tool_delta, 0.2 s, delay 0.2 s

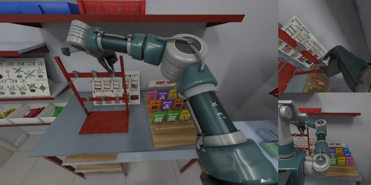R -153 225 483, 27 95 14, -2 -14 99, 14, tips 15 26 124, 15 68 125, 6 44 70, -10 41 64, -22 40 58. Base. Camera 626, 0 63 78, 100 0 0

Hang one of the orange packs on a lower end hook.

R467443498500501500501t500500500i499500500m500500502r500499502l500500500
